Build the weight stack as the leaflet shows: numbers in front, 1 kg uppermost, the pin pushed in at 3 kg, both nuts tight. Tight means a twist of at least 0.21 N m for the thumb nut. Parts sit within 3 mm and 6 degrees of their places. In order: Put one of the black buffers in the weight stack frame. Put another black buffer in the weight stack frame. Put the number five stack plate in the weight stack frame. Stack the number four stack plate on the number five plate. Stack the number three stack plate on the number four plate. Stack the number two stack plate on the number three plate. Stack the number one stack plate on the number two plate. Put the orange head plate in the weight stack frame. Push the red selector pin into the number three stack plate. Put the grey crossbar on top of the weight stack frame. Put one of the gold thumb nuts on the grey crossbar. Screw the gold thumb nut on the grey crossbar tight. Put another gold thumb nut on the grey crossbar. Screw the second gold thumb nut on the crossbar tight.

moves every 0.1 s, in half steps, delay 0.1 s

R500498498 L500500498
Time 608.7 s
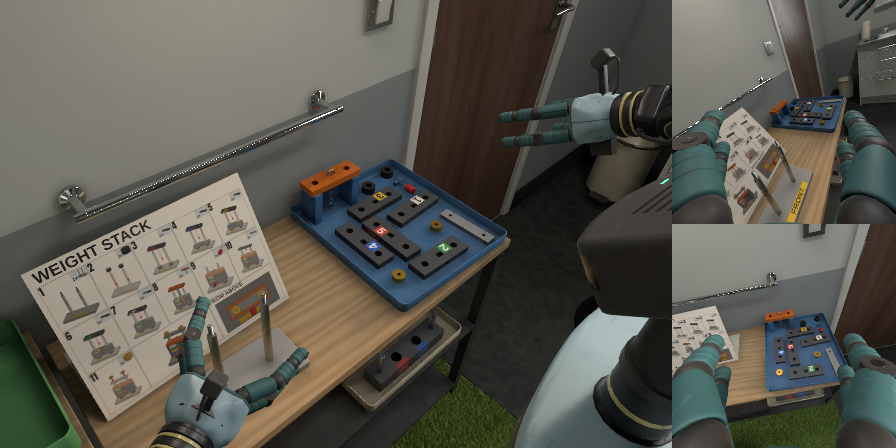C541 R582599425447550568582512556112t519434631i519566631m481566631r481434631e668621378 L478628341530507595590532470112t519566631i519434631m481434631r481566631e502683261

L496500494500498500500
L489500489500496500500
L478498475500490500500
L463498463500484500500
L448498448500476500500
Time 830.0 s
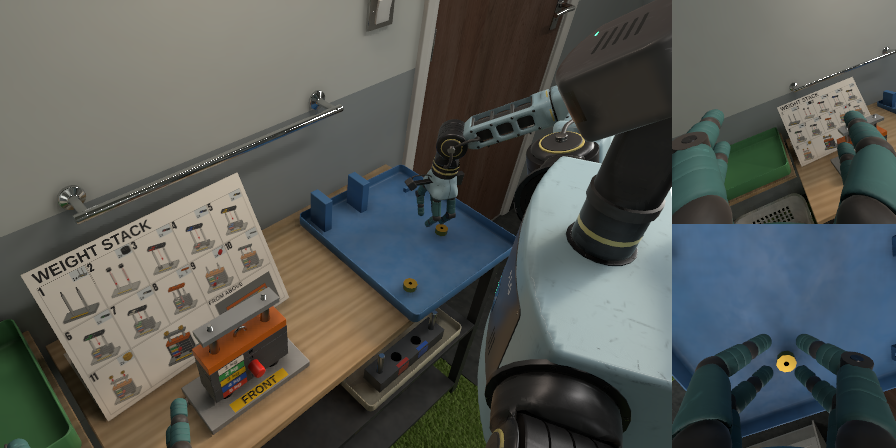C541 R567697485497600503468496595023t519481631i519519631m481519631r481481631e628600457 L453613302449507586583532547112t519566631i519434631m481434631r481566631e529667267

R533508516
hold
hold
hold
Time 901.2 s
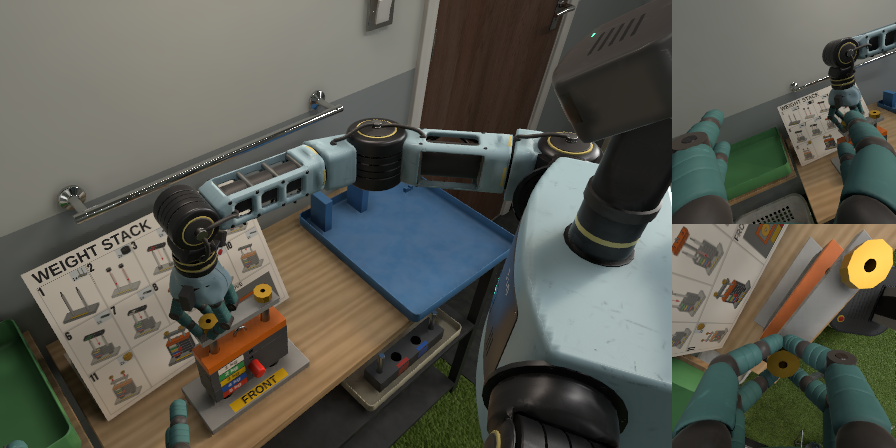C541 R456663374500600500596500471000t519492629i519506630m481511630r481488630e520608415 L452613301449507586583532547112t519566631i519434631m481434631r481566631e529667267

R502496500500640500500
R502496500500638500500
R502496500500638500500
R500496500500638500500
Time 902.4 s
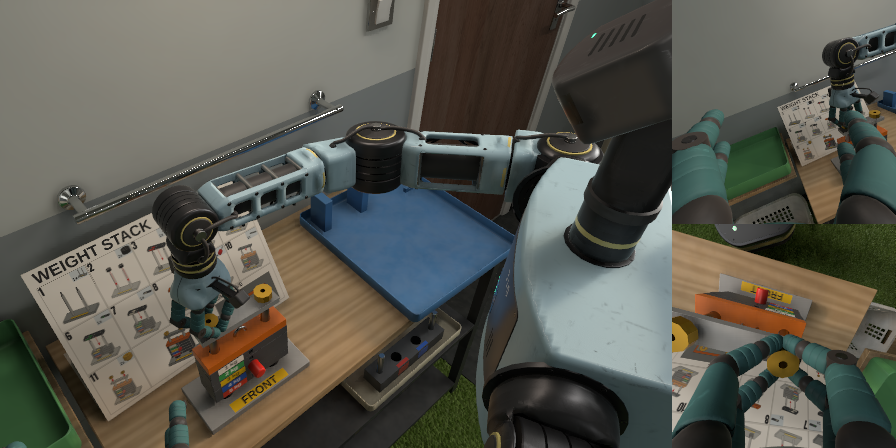C541 R455663374500600500446500416000t519492629i519506630m481511630r481488630e520609415 L452613301449507586583532547112t519566631i519434631m481434631r481566631e529667267

Rt499508496
Rt499504498i500491495m500489495r500512495
Rt499495500i500504499m500500499r500501499
Rt499489502i500512501m500508501r500494501
Rt500488502i500514501m500508501r500493501
Rt500490502i500513501m500508501r500492501
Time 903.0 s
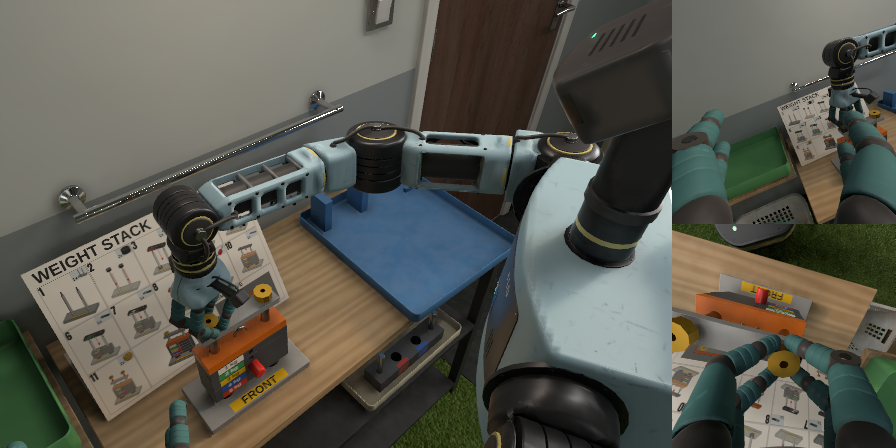C541 R456663374500600500446500416006t519488630i519510630m481514631r481486630e520609415 L452613301449507586583532547112t519566631i519434631m481434631r481566631e529667267

Rt500497500m500504500r500496500
Ri500502500m500501500
R502500500500494500500i500499500
R504500500500466500500i500498500
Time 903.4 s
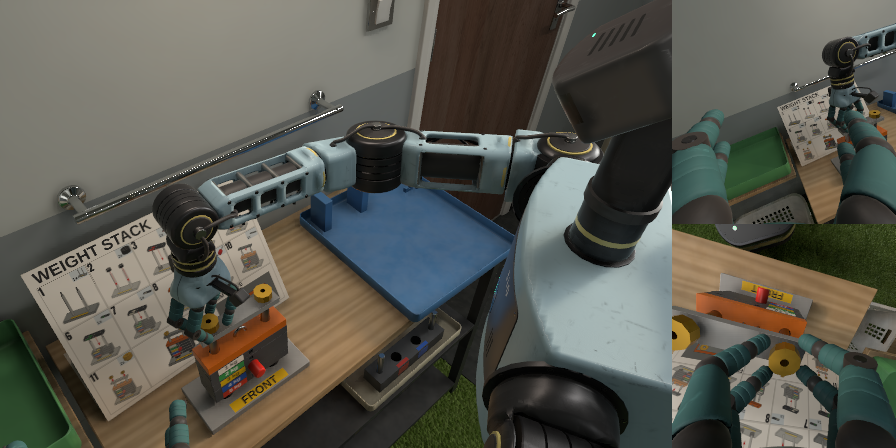C541 R455663374500600500446500416026t519480631i519522631m481520631r481480631e520609415 L452613301449507586583532547112t519566631i519434631m481434631r481566631e529667267

R504500502500430500500i500498500
R504498502500396500500
R502498502500374500500
R502498502500364502500
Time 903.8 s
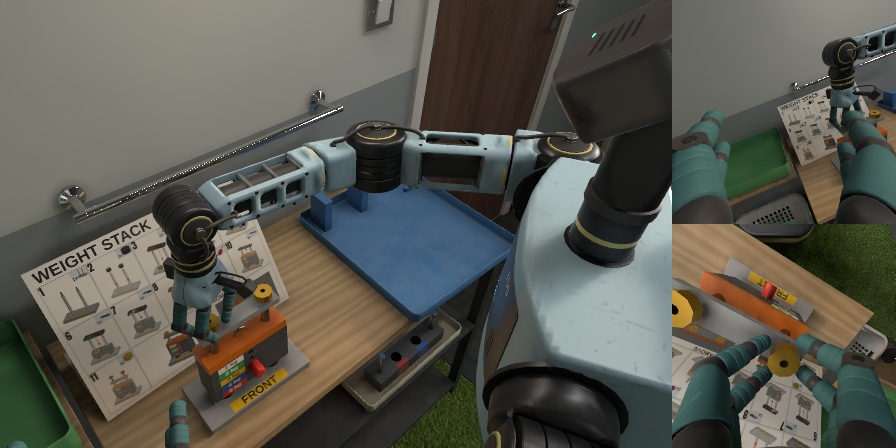C541 R455663374500600500476500403024t519480631i519520631m481520631r481480631e520609415 L452613301449507586583532547112t519566631i519434631m481434631r481566631e529667267

R502498502500360502500
R504498502500360500500
R504498500500360500500
R504500500500360500500
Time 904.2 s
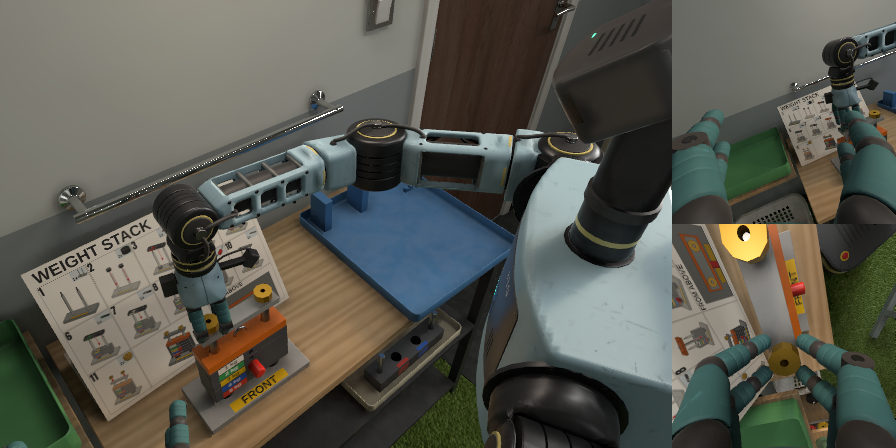C541 R455663374500600500554500416023t519480631i519520631m481520631r481480631e520608415 L452613301449507586583532547112t519566631i519434631m481434631r481566631e529667267

R502500500500360500500
R502498502500360500500
R502498502500360502500
R504498502500360502500
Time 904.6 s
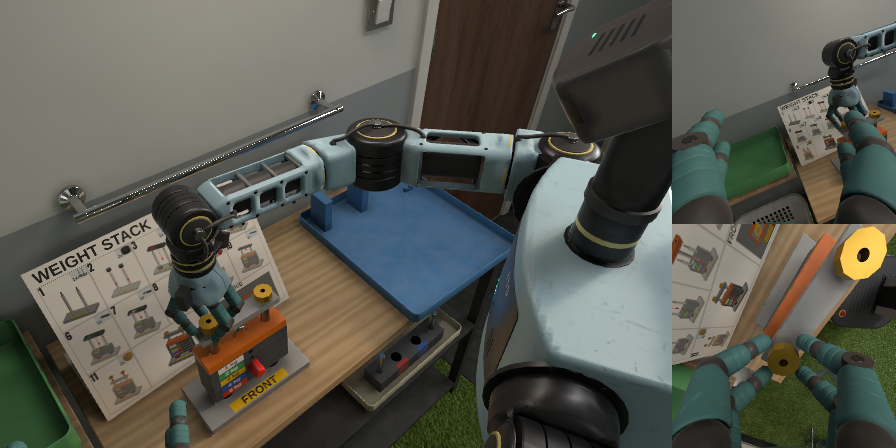C541 R455663374501600500599499483023t519480631i519520631m481520631r481480631e520608415 L452613301449507586583532547112t519566631i519434631m481434631r481566631e529667267

R504498502500360502500
R504498502500360500500
R502498502500360500500
R502498500500360500500
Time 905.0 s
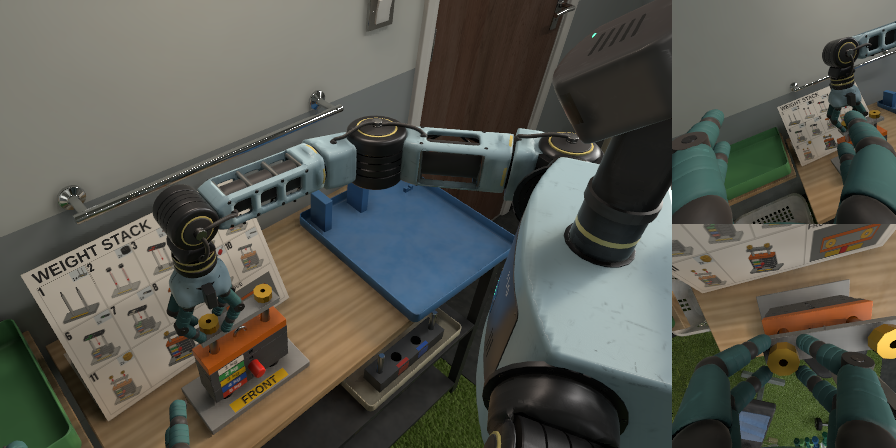C541 R455663374500600500579500561023t519480631i519520631m481520631r481480631e520607415 L452613301449507586583532547112t519566631i519434631m481434631r481566631e529667267

R502498500500360500500
R504500502500360500500
R504500502500360500500
R502500502500360500500
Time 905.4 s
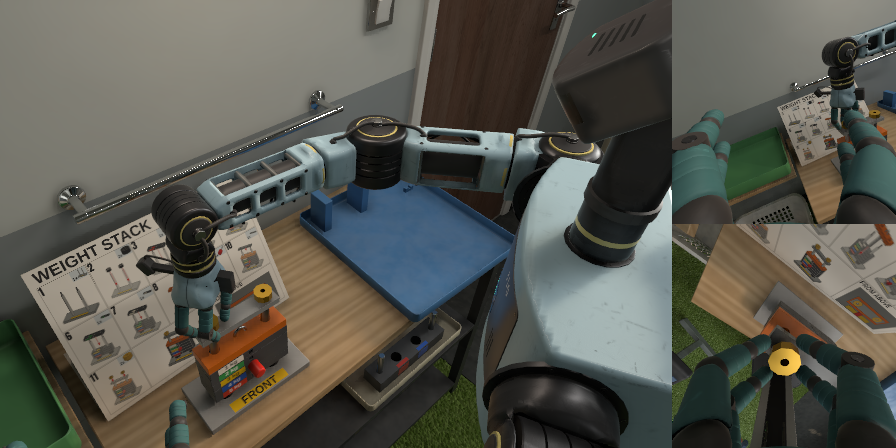C541 R455663374500600500508500600023t519480631i519520631m481520631r481480631e520607415 L452613301449507586583532547112t519566631i519434631m481434631r481566631e529667267

R502498502500360500500
R502498502500360500500
R504498502498360500500
R504498502498360500500
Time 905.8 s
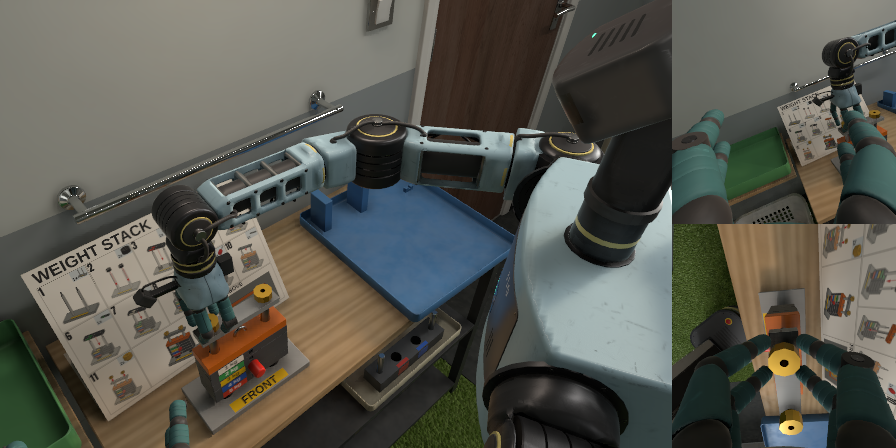C541 R455663374500600501432500573023t519480631i519520631m481520631r481480631e520607415 L452613301449507586583532547112t519566631i519434631m481434631r481566631e529667267

R504498502500362500500
R502498500500370500500
R502500500500388500500
R502500500500424500500
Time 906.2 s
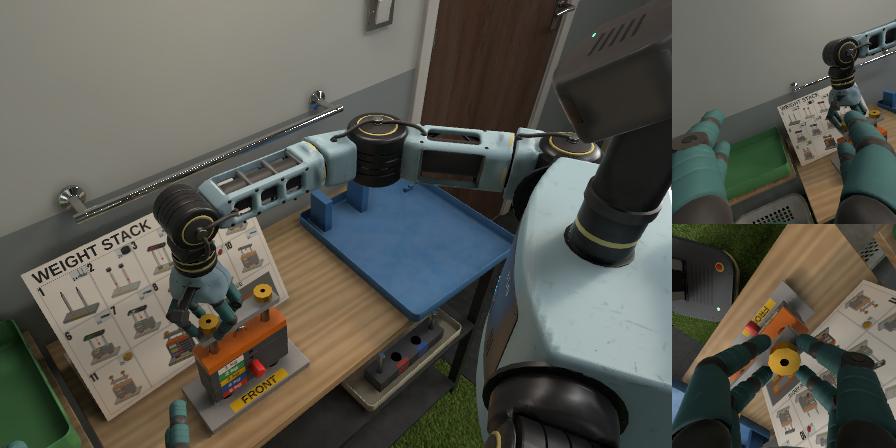C541 R455663374500600500400500501023t519480631i519520631m481520631r481480631e520606415 L452613301449507586583532547112t519566631i519434631m481434631r481566631e529667267

hold
R504498502
hold
hold
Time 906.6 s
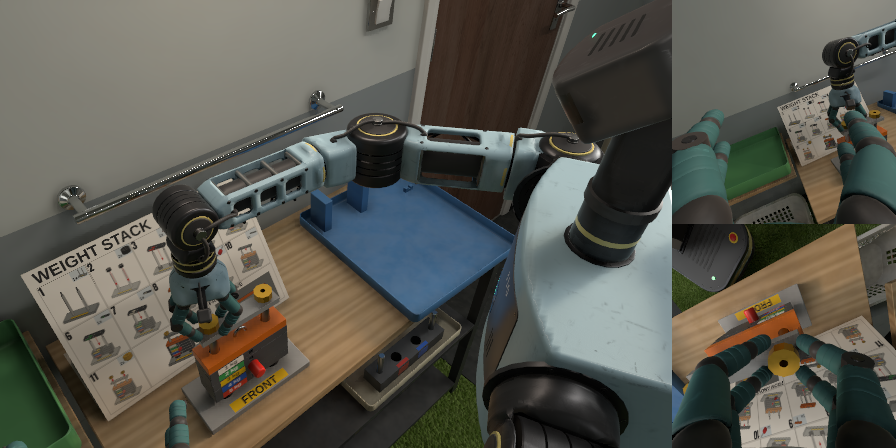C541 R455663374500600500405500468023t519480631i519520631m481520631r481480631e520606415 L452613301449507586583532547112t519566631i519434631m481434631r481566631e529667267

hold
R502498502500504500500t500504500i500496500m500495500r500504500
R502500502500506500500
R502500502500508500500t500504500i500495500m500495500r500504500
R504500502500510500500t500504500i500496500m500495500r500504500
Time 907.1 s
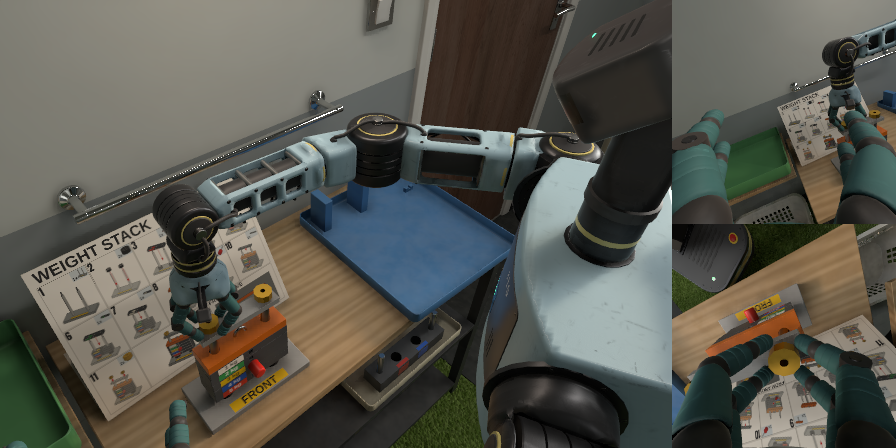C541 R455663374500600500405500470018t519483631i519517631m481517631r481482631e520606415 L452613301449507586583532547112t519566631i519434631m481434631r481566631e529667267

R504498502500510500500t500504500i500496500m500495500r500504500
R504498500500516500500t500504500i500495500m500495500r500504500
R504498500500540500500t500504500i500501500m500499500r500504500
R504498502500572500500t500501500i500499500m500498499r500501500
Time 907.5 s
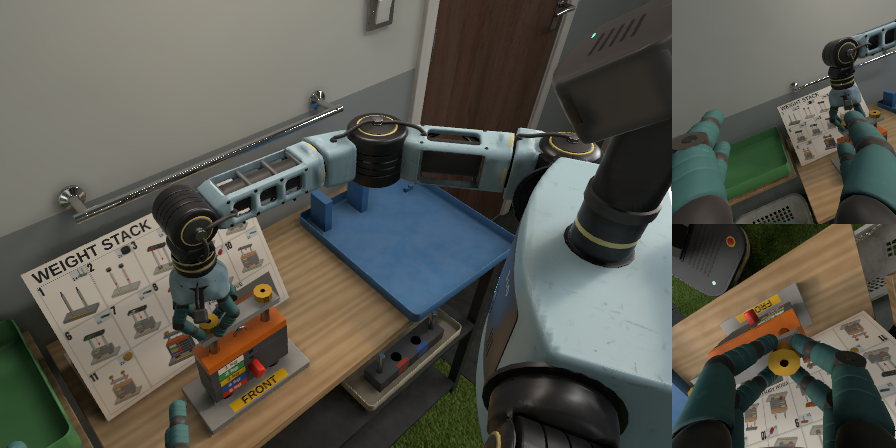C541 R455663374500600500403500476011t519487631i519514631m481513632r481486631e520606415 L452613301449507586583532547112t519566631i519434631m481434631r481566631e529667267

R502498502500604500500t500504498i500492497m500490496r500507497
R502500502500624500500t500509496i500483493m500481492r500514494
R502500502500634500500t500512494i500480490m500478489r500517491
R504498502500636502500i500483492m500481491r500516492
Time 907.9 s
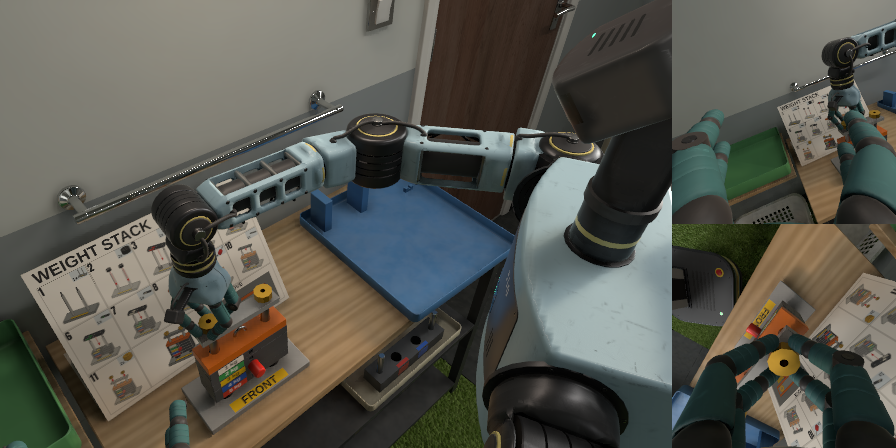C541 R455663374501600500404501528006t519489630i519510630m481510631r481489630e520606415 L452613301449507586583532547112t519566631i519434631m481434631r481566631e529667267

R504496502500638502500m500483491
R504496500500638502500
R504496500500638500500e502508496
R504496500500638500500 Le500500500
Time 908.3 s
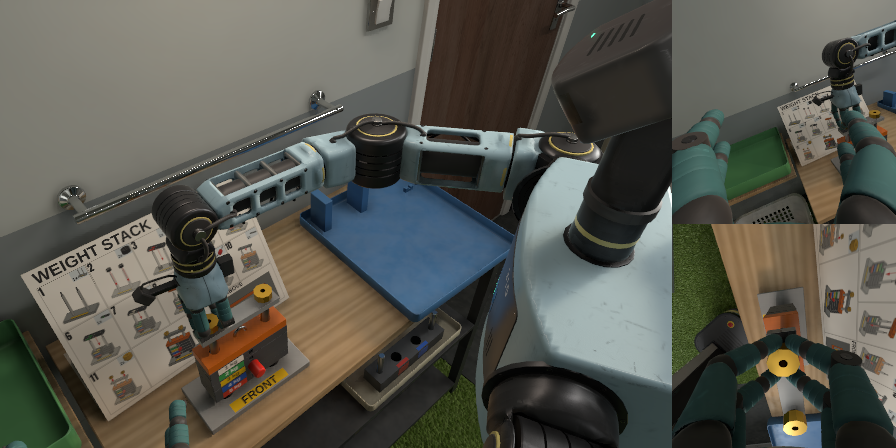C541 R455663374500600500454500589002t519491629i519509630m481508630r481490630e520607415 L452613301449507586583532547112t519566631i519434631m481434631r481566631e529667267

R504496502500638500500
R504498502500638502500
R504496502500638502500
R502496502500638502500
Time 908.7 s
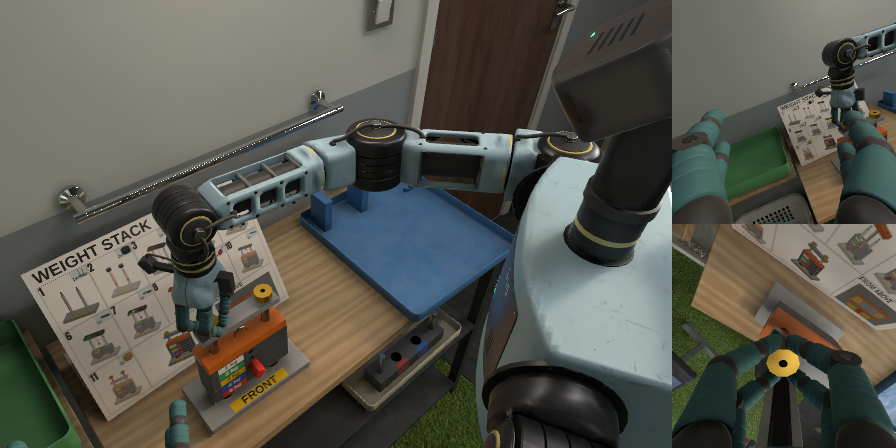C541 R455663374501600500533500594002t519491629i519509630m481508630r481490630e520608415 L452613301449507586583532547112t519566631i519434631m481434631r481566631e529667267

R502496502500640500500
R502496502500640500500
R502496502500638500500
R502496502500638500500
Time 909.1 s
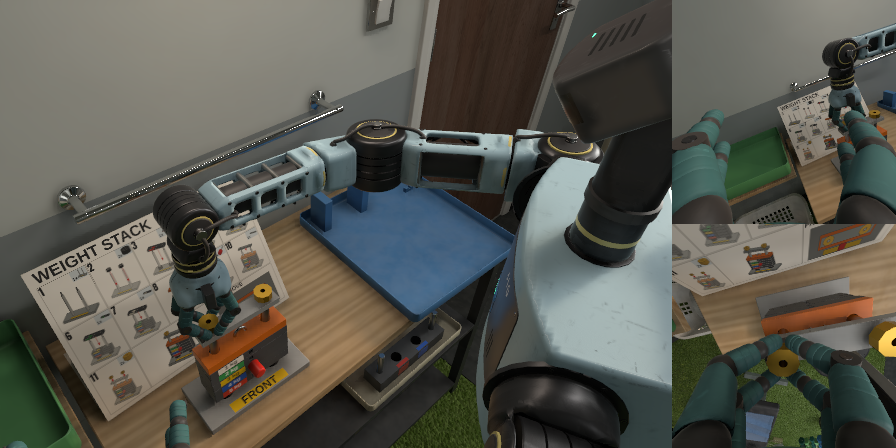C541 R455663374500600500591500540002t519491629i519509630m481508630r481490630e520609415 L452613301449507586582532547112t519566631i519434631m481434631r481566631e529667267

R502496502500638500500
R502496502500638500500
R504496502500638500500
R504496502500638500500
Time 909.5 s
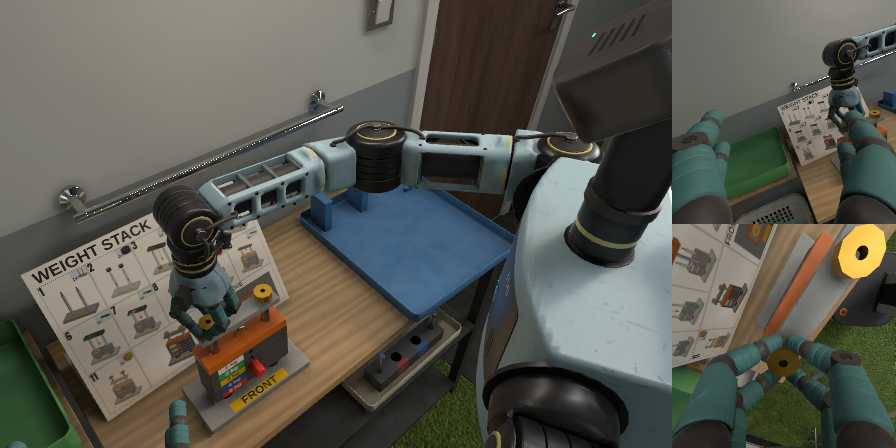C541 R455663374500600500592500461002t519491629i519509630m481508630r481490630e520609415 L452613301449507586583532547112t519566631i519434631m481434631r481566631e529667267

R504496502500638500500
R504496502500638500500
R504496502500638500500
R504496502500638500500
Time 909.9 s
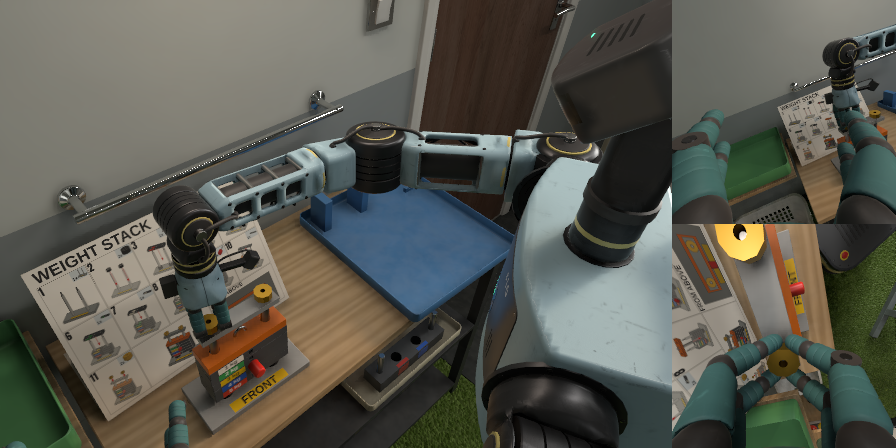C541 R455663374500600500535500406002t519491629i519509630m481508630r481490630e520610415 L452613301449507586583532547112t519566631i519434631m481434631r481566631e529667267

R504496502500628500500
R504496502500610500500
R504496502500574500500
hold
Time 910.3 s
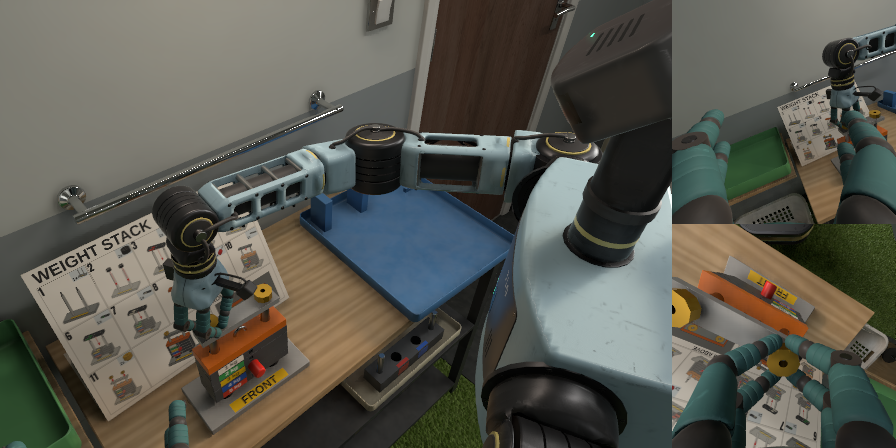C541 R455663374500600500461500408002t519491629i519509630m481508630r481490630e520610415 L452613301449507586583532547112t519566631i519434631m481434631r481566631e529667267

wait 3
Rm500484492
Rt499504498i500491495m500490495r500510495
Rt499496501i500502499m500502499r500499499
Rt499490502i500510501m500510501r500491501
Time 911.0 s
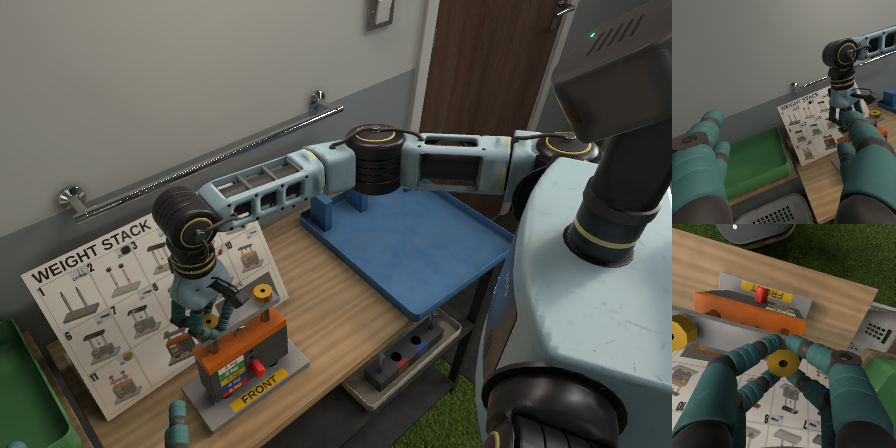C541 R455663374500600500446500416002t519491629i519509630m481509630r481490630e520610415 L452613301449507586583532547112t519566631i519434631m481434631r481566631e529667267

Rt499490502i500510502m500511501r500490502
Rt500491502i500510502m500510501r500491502
Rt500497501i500505501r500496501
Ri500501500m500501500r500499500
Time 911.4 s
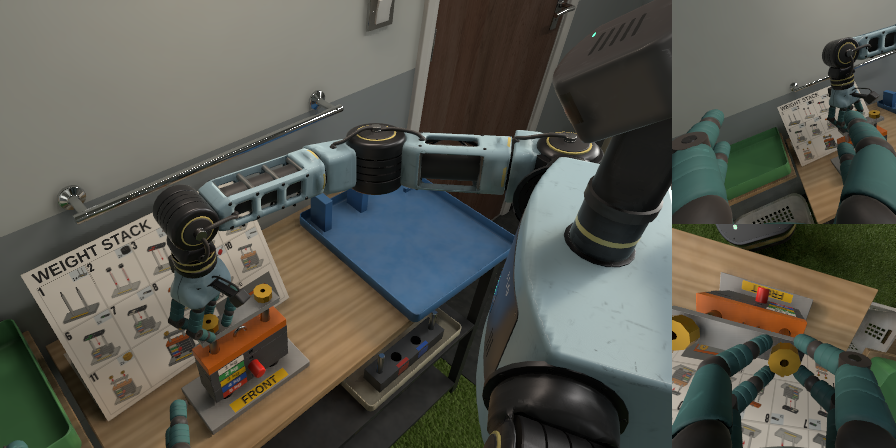C541 R456663374500600500446500416022t518481631i519519631m481519631r481481631e520610415 L452613301449507586582532547112t519566631i519434631m481434631r481566631e529667267

R502500502500496500500
R504500502500466500500t500501500
R504500502500430500500t500501499
R504498502500396500500
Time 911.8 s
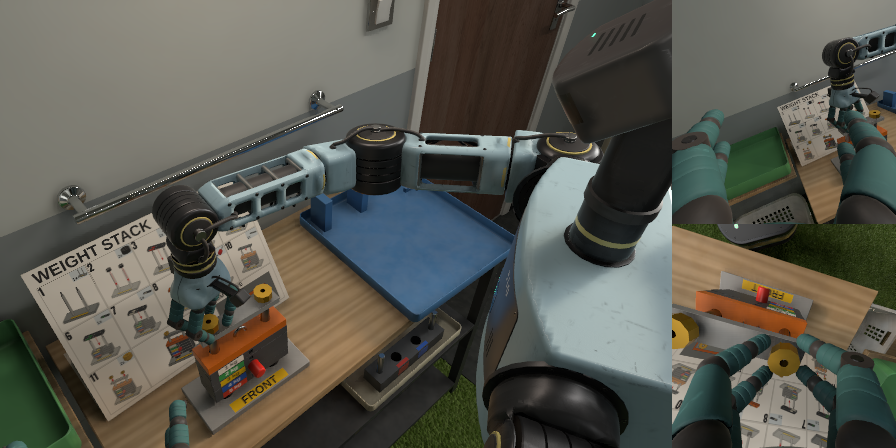C541 R455663374500600500451500413024t519480632i519520631m481520631r481480631e520610415 L452613301449507586583532547112t519566631i519434631m481434631r481566631e529667267

R502498502500376500500
R502498502500364500500
R502498502500360500500
R502498502500360500500
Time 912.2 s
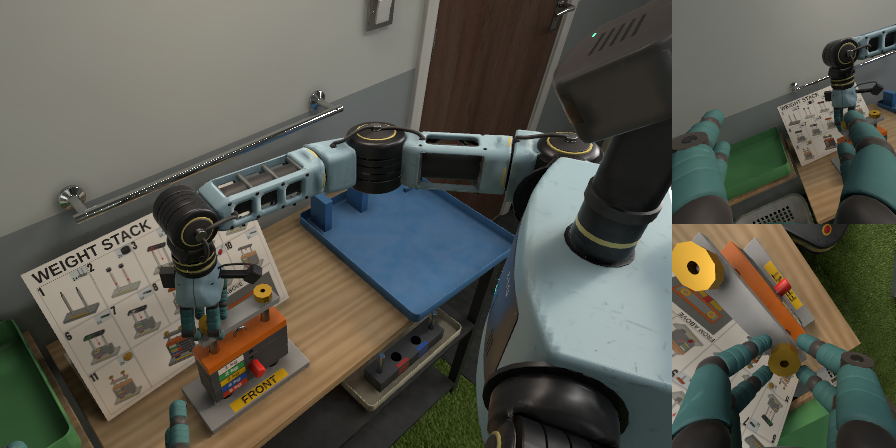C541 R455663374500600500515500401023t519481631i519520631m481520631r481480631e520609415 L452613301449507586583532547112t519566631i519434631m481434631r481566631e529667267

R502498502500360500500
R504498502500360500500
R504498500500360500500
R504498500500360500500
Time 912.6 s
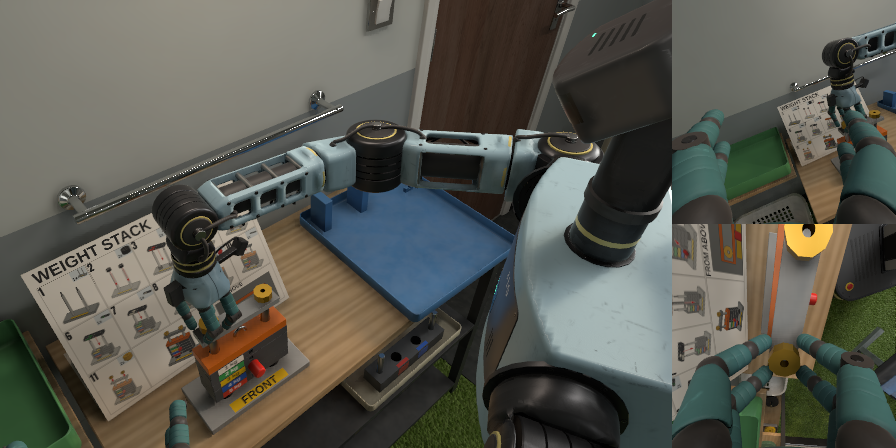C541 R455663374500600500583500445023t519481631i519520631m481520631r481480631e520609415 L452613301449507586583532547112t519566631i519434631m481434631r481566631e529667267

R502500500500360500500
R502500502500360500500
R502500502500360500500
R504498502500360500500
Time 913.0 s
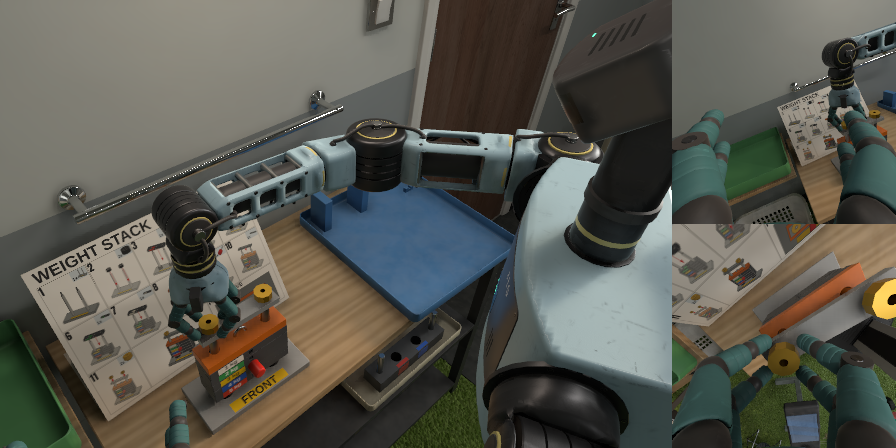C541 R455663374501600500597499524023t519481631i519520631m481520631r481480631e520608415 L452613301449507586583532547112t519566631i519434631m481434631r481566631e529667267

R504498502498358500500
R504498502498360500500
R502498502498360500500
R502498502500360502500
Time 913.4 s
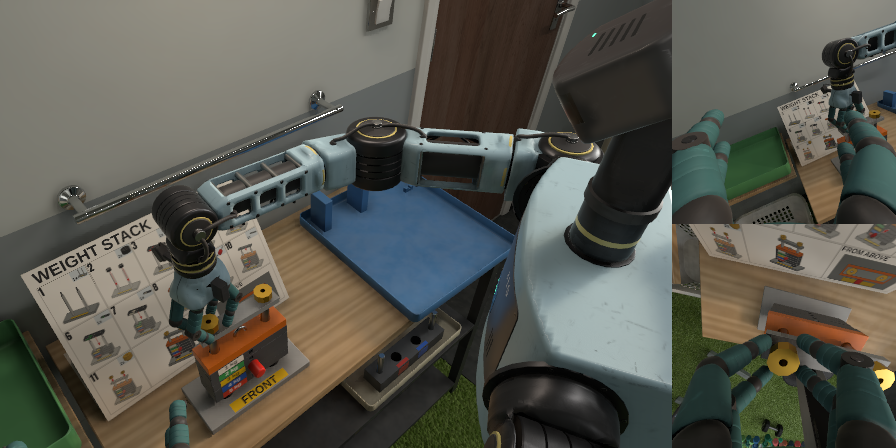C541 R456663374501600500547499588023t519481631i519520631m481520631r481480631e520608415 L452613301449507586583532547112t519566631i519434631m481434631r481566631e529667267

R502498500500360502500
R502498500500360500500
R504498502500360500500
R504498502500358500500
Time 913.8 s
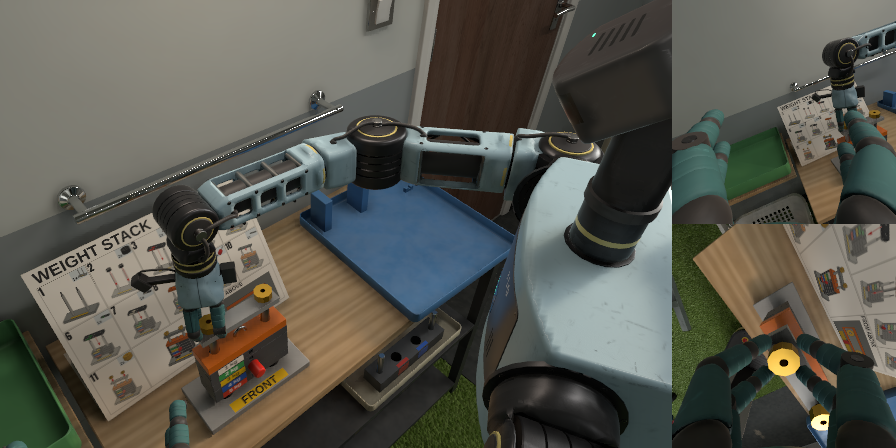C541 R455663374500600500467500595023t519481631i519520631m481520631r481480631e520607415 L452613301449507586583532547112t519566631i519434631m481434631r481566631e529667267

R504500502500358500500
R502500502500360500500
R502500502500362500500
R502498502500372500500
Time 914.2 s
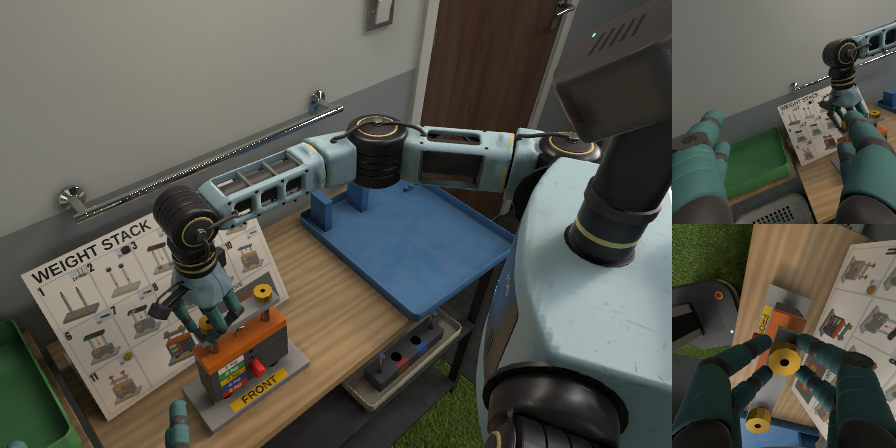C541 R455663374500600501408500539023t519481631i519520631m481520631r481480631e520607415 L452613301449507586583532547112t519566631i519434631m481434631r481566631e529667267

R504498502500388500500
R504498500500426500500
R504498500500462500500
hold
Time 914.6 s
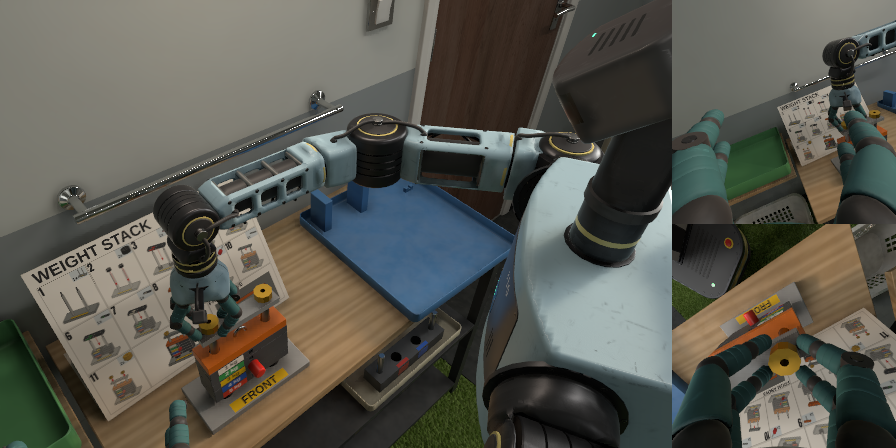C541 R455663374500600500404500473023t519481631i519520631m481520631r481480631e520607416 L452613301449507586583532547112t519566631i519434631m481434631r481566631e529667267

hold
hold
R502500502500504500500t500504500i500494500m500495500r500505500
R502500502500506500500
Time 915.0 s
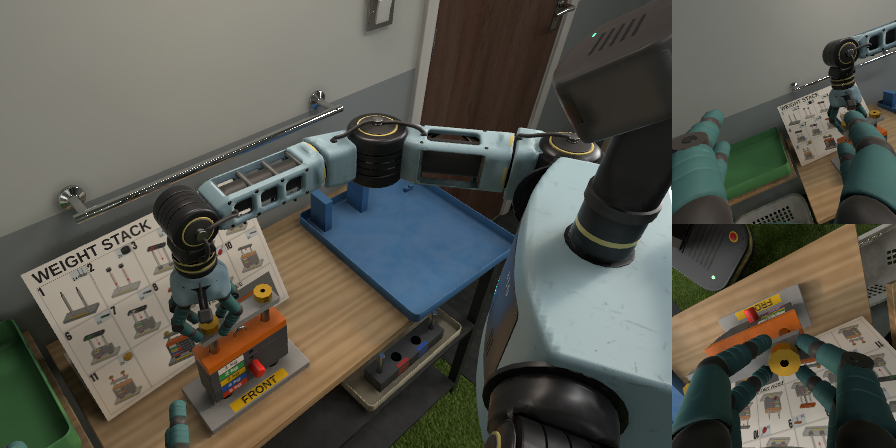C541 R455663374500600500405500468023t519481631i519520631m481520631r481480631e520607415 L452613301449507586583532547112t519566631i519434631m481434631r481566631e529667267

R502500502500508500500t500504500i500494500m500495500r500505500
R504498502500510500500t500504500i500494500m500495500r500505500
R504498502500510500500t500504500i500494500m500495500r500505500
R504498502500516500500t500504500i500499499m500495500r500505500
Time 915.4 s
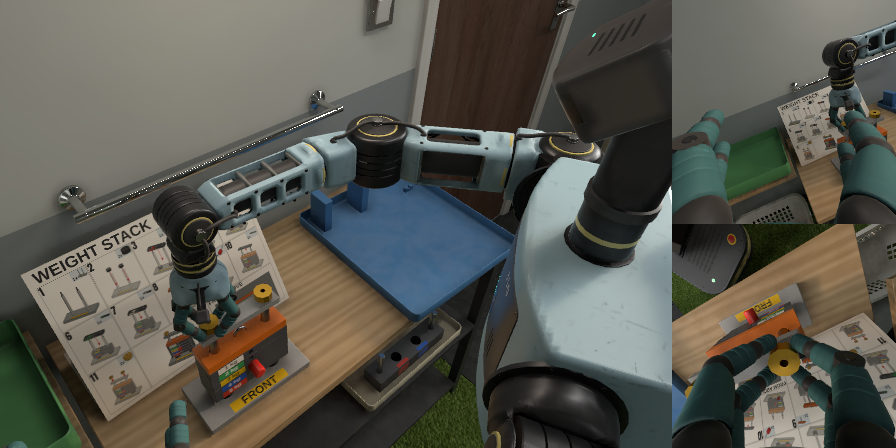C541 R455663374500600500404500473011t519486631i519514632m481514631r481486631e520607415 L452613301449507586583532547112t519566631i519434631m481434631r481566631e529667267

R504498502500540500500t500501500i500497499m500499500r500501500
R502498502500572500500t500504498i500490496m500492497r500508497
R502500502498604500500t500508496i500482493m500485493r500514493
R502500502498624500500t500511495i500480491m500482491r500517491
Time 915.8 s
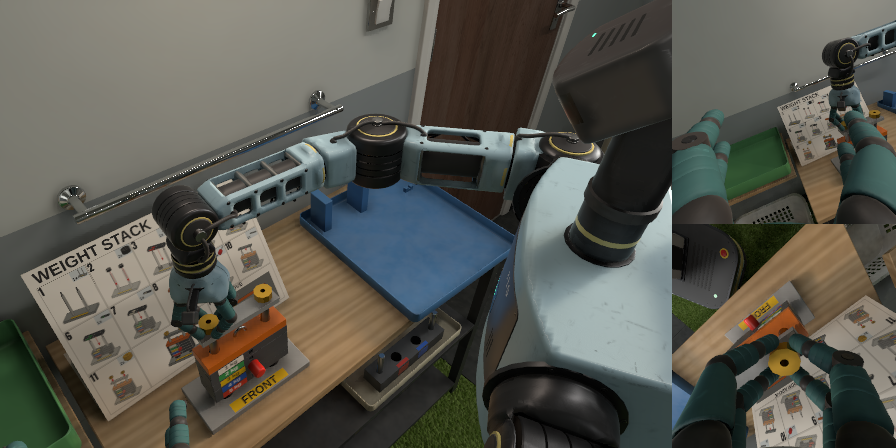C541 R455663374500600501400500500008t519488631i519512631m481512631r481488631e520607415 L452613301449507586583532547112t519566631i519434631m481434631r481566631e529667267

R504498502500634502500t500511495i500480490m500482491r500518491
R504496500500638500500i500482491m500484492
R504496500500638500500i500482491m500484492
R504496500500638500500
